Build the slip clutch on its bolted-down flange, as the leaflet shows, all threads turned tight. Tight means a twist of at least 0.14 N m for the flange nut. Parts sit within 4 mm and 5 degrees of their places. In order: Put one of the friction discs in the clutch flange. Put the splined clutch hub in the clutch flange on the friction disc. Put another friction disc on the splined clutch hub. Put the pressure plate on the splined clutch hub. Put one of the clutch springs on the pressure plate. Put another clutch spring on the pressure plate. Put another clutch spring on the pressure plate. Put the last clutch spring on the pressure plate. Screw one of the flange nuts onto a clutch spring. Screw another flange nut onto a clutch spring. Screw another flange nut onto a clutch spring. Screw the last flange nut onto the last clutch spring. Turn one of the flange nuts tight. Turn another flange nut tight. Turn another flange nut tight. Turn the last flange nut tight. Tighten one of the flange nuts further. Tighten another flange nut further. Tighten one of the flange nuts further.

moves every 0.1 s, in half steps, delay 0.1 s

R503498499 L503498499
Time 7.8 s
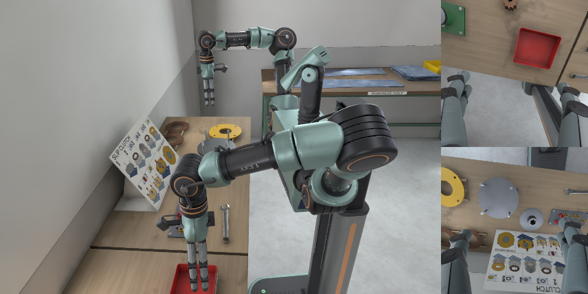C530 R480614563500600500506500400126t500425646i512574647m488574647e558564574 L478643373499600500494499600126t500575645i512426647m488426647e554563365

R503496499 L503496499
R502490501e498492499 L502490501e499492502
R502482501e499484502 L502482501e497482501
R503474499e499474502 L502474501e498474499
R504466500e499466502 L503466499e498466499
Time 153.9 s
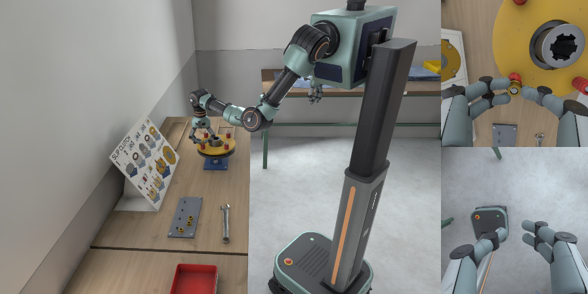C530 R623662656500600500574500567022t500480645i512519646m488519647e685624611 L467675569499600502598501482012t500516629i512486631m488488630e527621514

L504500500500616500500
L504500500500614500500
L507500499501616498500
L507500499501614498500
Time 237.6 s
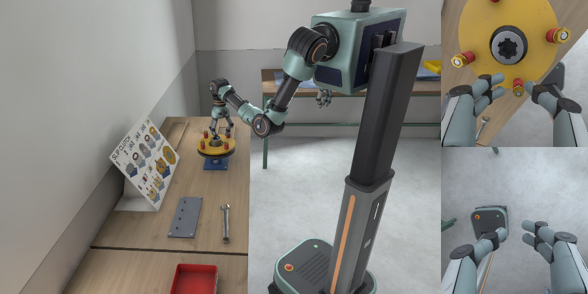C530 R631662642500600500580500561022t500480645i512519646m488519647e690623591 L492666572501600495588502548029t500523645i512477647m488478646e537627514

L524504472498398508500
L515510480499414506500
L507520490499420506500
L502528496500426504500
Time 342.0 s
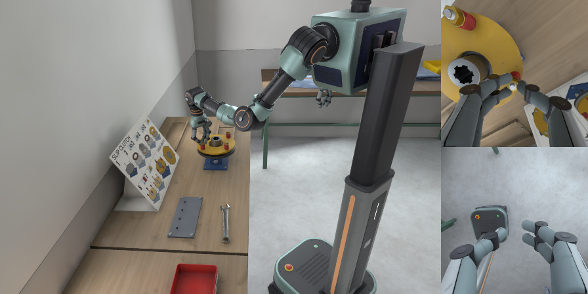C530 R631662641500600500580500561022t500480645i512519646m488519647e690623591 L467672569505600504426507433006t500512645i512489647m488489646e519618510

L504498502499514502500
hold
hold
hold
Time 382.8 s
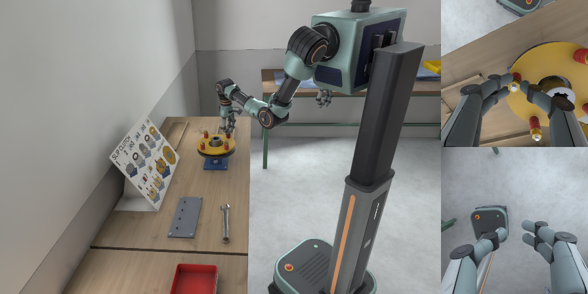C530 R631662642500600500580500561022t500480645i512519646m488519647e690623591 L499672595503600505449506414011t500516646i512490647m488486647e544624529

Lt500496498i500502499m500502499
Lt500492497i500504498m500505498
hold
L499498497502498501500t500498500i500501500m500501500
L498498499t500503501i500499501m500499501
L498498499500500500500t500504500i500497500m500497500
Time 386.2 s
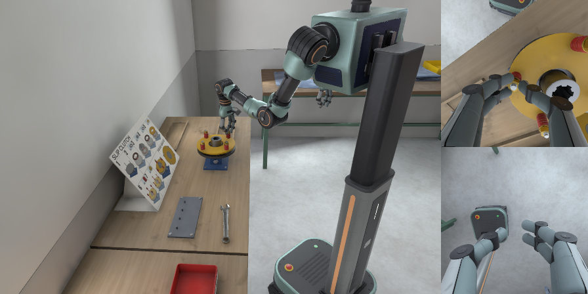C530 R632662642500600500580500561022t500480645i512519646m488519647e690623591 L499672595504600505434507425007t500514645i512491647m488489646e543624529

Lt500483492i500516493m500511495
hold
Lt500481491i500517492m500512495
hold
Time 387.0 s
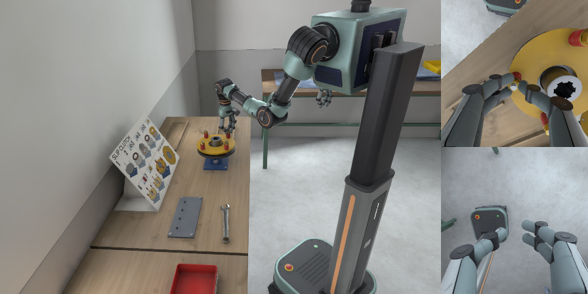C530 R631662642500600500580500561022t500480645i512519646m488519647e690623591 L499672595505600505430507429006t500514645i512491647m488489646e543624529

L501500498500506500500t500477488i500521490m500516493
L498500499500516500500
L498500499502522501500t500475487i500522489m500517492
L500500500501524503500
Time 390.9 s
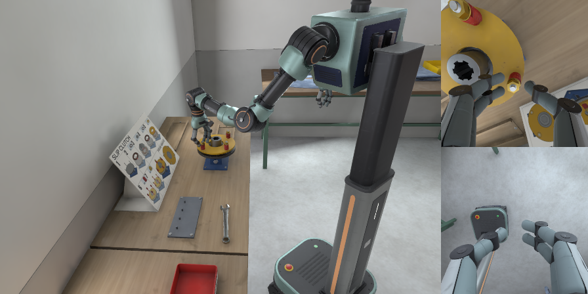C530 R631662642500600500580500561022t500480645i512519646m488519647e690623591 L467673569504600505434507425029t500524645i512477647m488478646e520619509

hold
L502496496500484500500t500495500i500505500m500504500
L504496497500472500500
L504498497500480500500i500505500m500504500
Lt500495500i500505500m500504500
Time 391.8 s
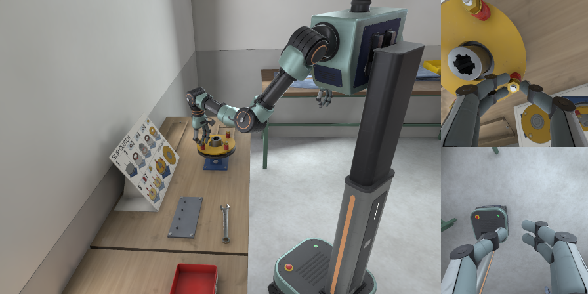C530 R631662642500600500580500561022t500480645i512519646m488519647e690623591 L467673569504600506445507417014t500516645i512486647m488484646e520619508

Li500505500m500499500
Lt500499500i500501500m500501500
Lt500494498i500503498m500503499
Li500503498m500504499
Li500504498m500504499
Lt500495499i500504499m500505499
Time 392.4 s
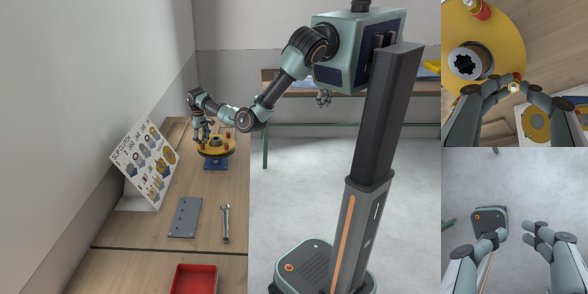C530 R631662642500600500580500561022t500480645i512519646m488519647e690623591 L467673569504600506445507417009t500515645i512491646m488487647e520619508

Lt500494498m500506498
L501498498500502500500t500493498i500505499m500506498
Lt500492497i500506498m500507497
L501500498500508500500t500491497i500507497m500508497
L501500498500516500500t500491496i500508497m500509497
L501500498500522500500t500490496
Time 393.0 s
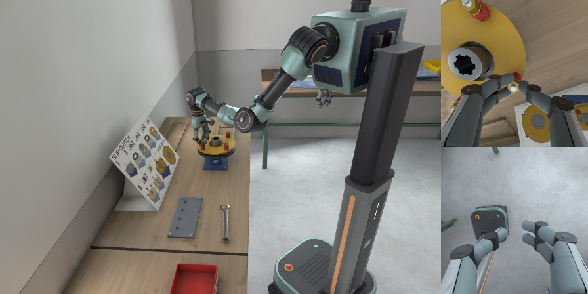C530 R631662642500600500580500561022t500480645i512519646m488519647e690623591 L467673569504600506442507419008t500514645i512491646m488488646e520619508

L501500498500522500500t500489495i500509496m500509496
L501500498500522500500t500488495i500510496m500510496
L501500498500520500500
L500498500500516500500t500487494i500511495m500511495
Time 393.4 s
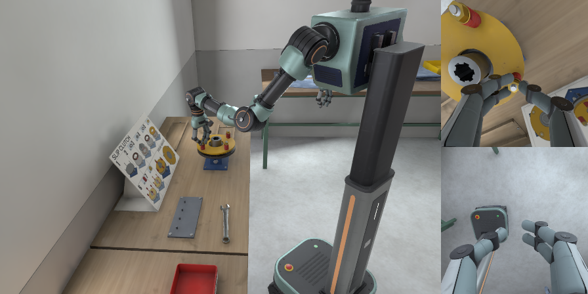C530 R631662642500600500580500561022t500480645i512519646m488519647e690623591 L467673569505600505430507428007t500514645i512491646m488488646e520619509

hold
Lt500485494i500512495m500513495
hold
Lt500484492i500513494m500514494
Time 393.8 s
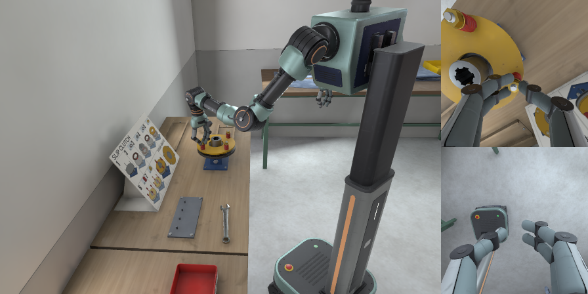C530 R631662642500600500580500561022t500480645i512519646m488519647e690624591 L467673569505600504426507433007t500514645i512491646m488488646e520618510

Lt500492496i500507497m500507497
L501500498501498503500t500501500i500500499m500500499
Lt500502500i500498500m500498500
L501500498500498500500t500503500i500497500m500497500
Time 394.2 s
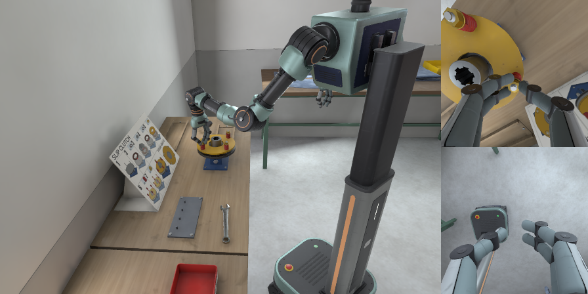C530 R631662642500600500580500561022t500480645i512519646m488519647e690623591 L467673569505600504426507433008t500514645i512491646m488487646e520619509

Lt500503500i500496500m500497500
L501498498500494500500t500505500i500491500m500496500
L501498498500482500500t500505500i500491500
L502498496500464500500t500502500i500494500m500497500
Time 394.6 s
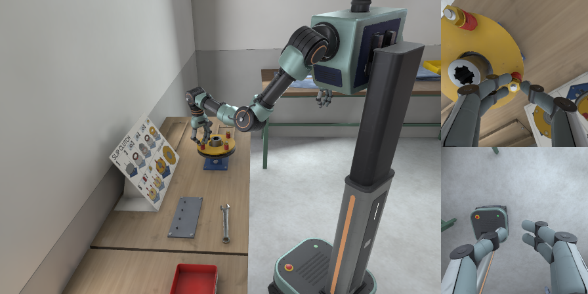C530 R631662642500600500580500561022t500480645i512519646m488519647e690624591 L467673570505600505428507431016t500518645i512486646m488484646e520619509

L504498497500464500500
L504498497500480500500
hold
hold
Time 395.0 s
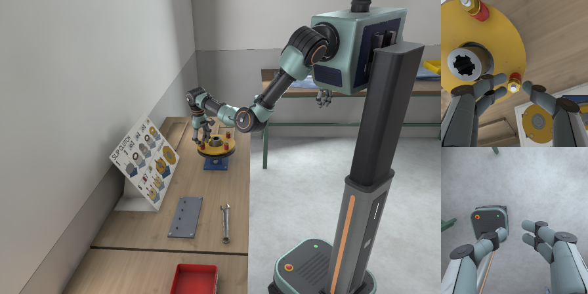C530 R631662642500600500580500561022t500480645i512519646m488519647e690623591 L467673569504600505444507418023t500521645i512481646m488481646e520619509

L500496500t500497500i500503500m500504500
L500496500500502500500i500504500
L501496498500504500500t500496500m500504500
Lt500497500i500504500m500504500
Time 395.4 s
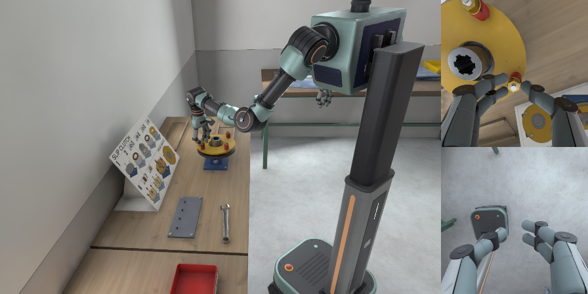C530 R631662642500600500580500561022t500480645i512519646m488519647e690623591 L467673569504600505443506418017t500518645i512483646m488484646e520619509

Lt500497500i500504500m500504500
Lt500497500m500504500
Lt500501500i500504500m500500501
Li500504501m500499500
Lt500502500
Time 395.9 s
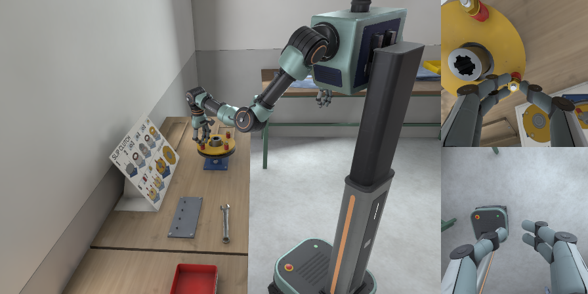C530 R631662642500600500580500561022t500480645i512519646m488519647e690623591 L467672569504600505442506419012t500516645i512488646m488486647e520619509

Lt500501500i500499500m500502499
Lt500496499i500502498m500505498
Lt500491497i500505497m500508497
Lt500489496i500507497m500510497
Lt500495498i500504498m500506498
Li500504499
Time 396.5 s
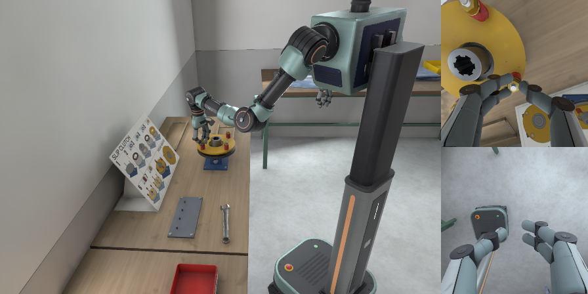C530 R631662642500600500580500561022t500480645i512519646m488519647e690623591 L467672569504600505442507419008t500514644i512490646m488489646e520619509

L501498498t500493498i500506498m500507498
L501498498500502500500t500485494i500511496m500512495
L501498498500506500500t500479489i500516492m500517492
L501498498502512501500m500517492
L501498498502518501500t500479489i500517492m500519492
L501498498500522500500t500476487i500520490m500521490
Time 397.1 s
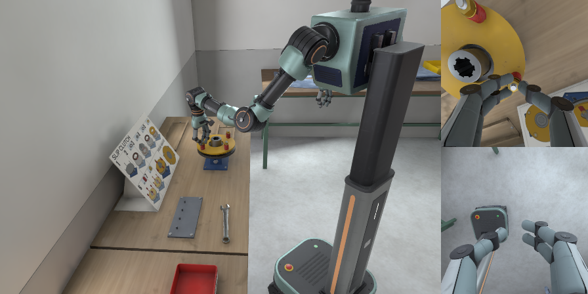C530 R631662642500600500580500561022t500480645i512519646m488519647e690623591 L467672569504600506437507422006t500513644i512490646m488489646e520619509

L501498498499522502500t500474485i500523488m500523488
L501498498499522502500t500471482i500525486m500525486
L501498498500520500500
Li500526486
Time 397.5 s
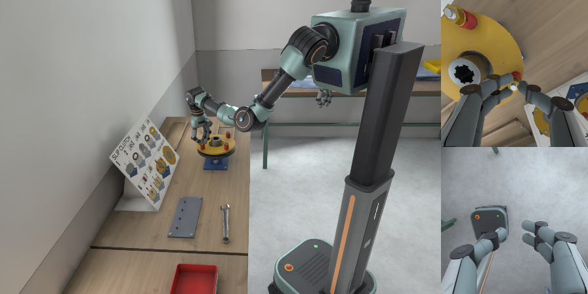C530 R631662642500600500580500561022t500480645i512519646m488519647e690623591 L467672570505600505426507433006t500513644i512490646m488490646e520619509

Lm500524487
hold
hold
hold
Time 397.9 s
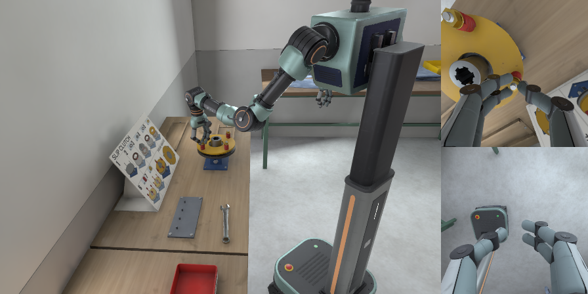C530 R631662642500600500580500561022t500480645i512519646m488519647e690623591 L467672570505600505425508435006t500513644i512490646m488490646e519618509

hold
L503498499499512502500
L503498499499520502500
L503498499497520501500
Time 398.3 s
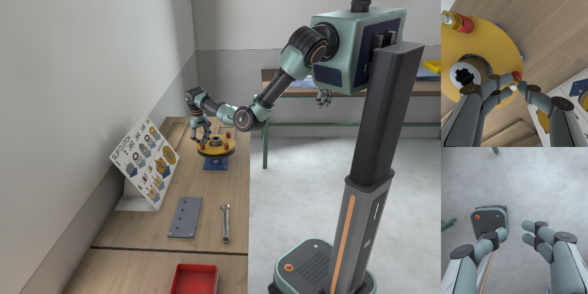C530 R631662642500600500580500561022t500480645i512519646m488519647e690623591 L467672570505600505421507439006t500513644i512489646m488490646e519618509

L503498499497518501500
L504498497499512502500
hold
hold
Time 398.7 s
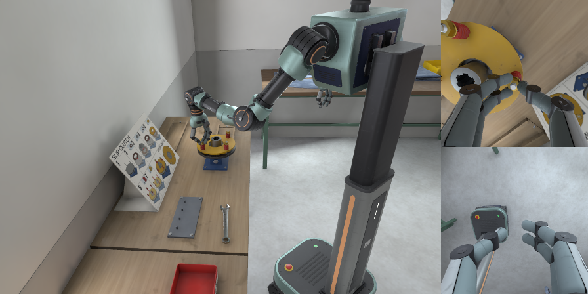C530 R631662642500600500580500561022t500480645i512519646m488519647e690623591 L467672570506600504416507446006t500513644i512489647m488490646e519618510

L504498497499504502500t500478488i500521489m500518490
Lt500492497i500508497m500507497
Lt500501500i500499500m500499500
L504496497t500502500i500498500m500498500
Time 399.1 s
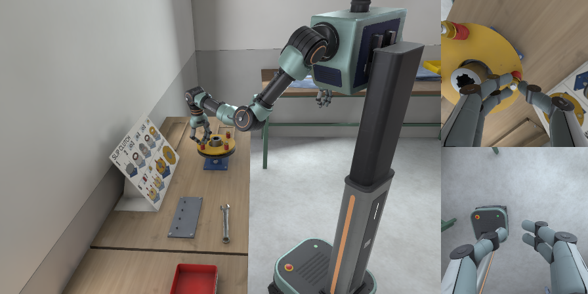C530 R631662642500600500580500561022t500480645i512519646m488519647e690623591 L467672570505600504415507447007t500514644i512489647m488490646e519618510

L502484496500502500500t500503500i500496500m500496500
L505468496t500503500i500495500m500496500
L521456486t500513500i500486500m500485499
L542456470499500502500t500516501i500483500m500482500
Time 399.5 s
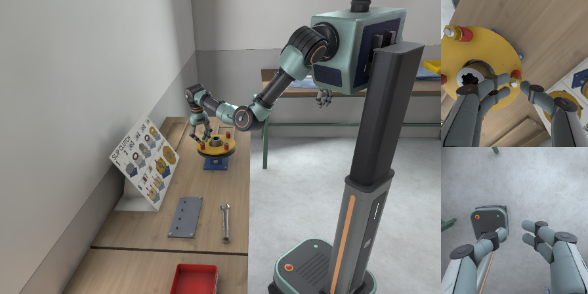C530 R631662642500600500580500561022t500480645i512519646m488519647e690623591 L467668569505600504415507448015t500518644i512485647m488486646e519618509

L570470451498500504500t500512501
L587484439498500504500
L596492435496498503500m500497500
L597494433496498503500
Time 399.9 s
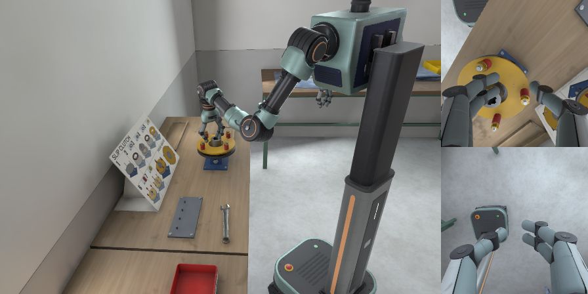C530 R631662642500600500580500561022t500480645i512519646m488519647e690623591 L483663559503600503415504448045t500531646i512470647m488469646e524622496

L587494441
L577496447497500501500
L555496463
L537498476
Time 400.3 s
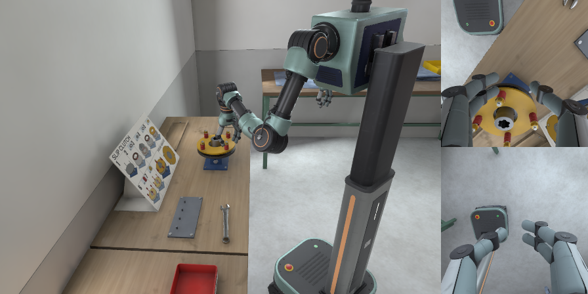C530 R631662641500600500580500561022t500480645i512519646m488519647e690624591 L500662547500600501415501447046t500532646i512469647m488469646e534624479

L517498489500500500500
hold
hold
hold
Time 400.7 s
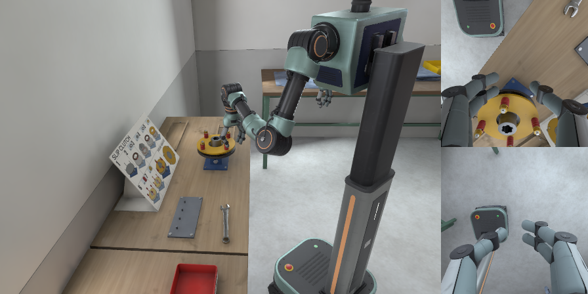C530 R631662642500600500580500561022t500480645i512519646m488519647e689624591 L504662545500600501415501447046t500532646i512469647m488469646e536624475

hold
hold
hold
hold
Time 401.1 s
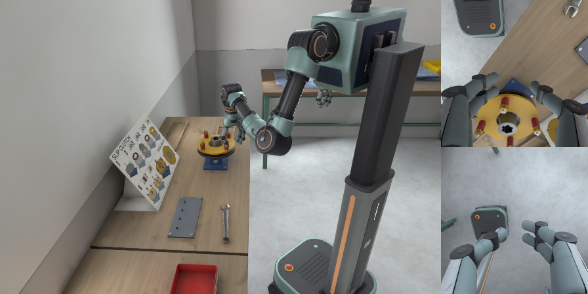C530 R631662642500600500580500561022t500480645i512519646m488519647e690624591 L504662545500600501415501447046t500532646i512469647m488469646e536624475

hold
hold
hold
hold
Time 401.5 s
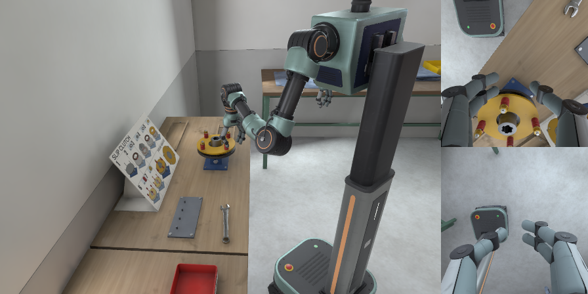C530 R631662642500600500580500561022t500480645i512519646m488519647e690624591 L504662545500600501415501447046t500532646i512469647m488469646e536624475

done
